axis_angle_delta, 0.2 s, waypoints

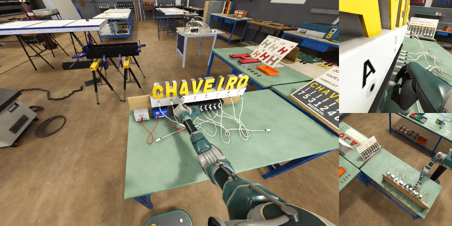R 698 -312 50, 52 -15 -84, -5 -99 14, 1, tips 14 35 106, 19 56 108, 7 45 63, -10 43 56, -22 42 51. Base. Head -11 46. Camera 129 -19 666, 68 -14 -72, -20 -98 0

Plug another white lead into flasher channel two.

position: 0.5 0.1 0.1; rotation: 0.08 -0.80 0.59 0.3; gripper: 0.0; thumb: 0.7 2.2 -1.4; index: 0.5 -2.1 -1.6; middle: 0.0 0.0 0.0; ring: 0.0 0.0 0.0; little: 0.0 0.0 0.0
base: 0.0 0.0 0.0
head: 0.1 0.0
